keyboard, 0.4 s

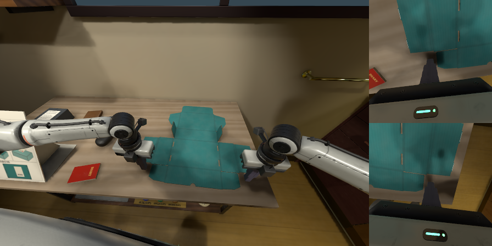R 258 512 200, 0 100 1, 99 0 -11, 0. L -177 513 248, 0 100 1, 99 0 -11, 0. Base. Head 12 45. Camera 546, 0 71 71, 100 0 0

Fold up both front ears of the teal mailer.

R> a1 f22 s1 L> d1 f20 s1
